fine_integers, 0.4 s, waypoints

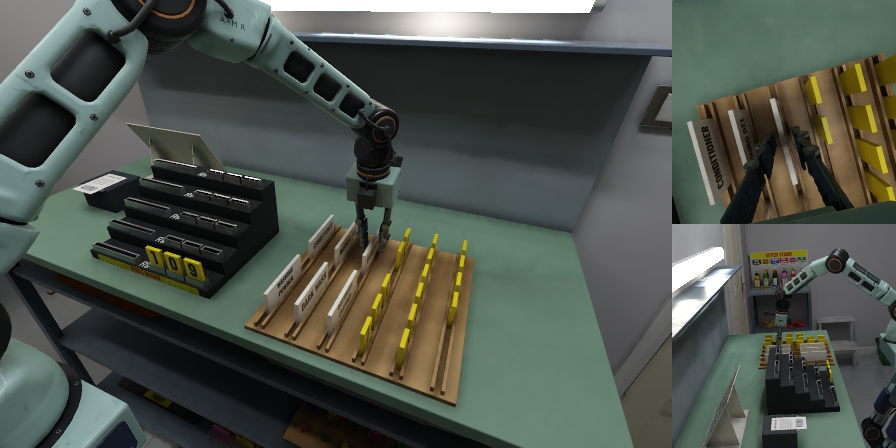R 607 -229 65, 16 -1 -99, -1 -100 1, 30. Base. Camera -7 -391 505, 78 32 -53, 39 -92 1
60660,-22906,6528,31180,-130,2574,2981,0,0,0

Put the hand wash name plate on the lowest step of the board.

60668,-22930,6556,31243,-142,2610,0,-5,-15,0
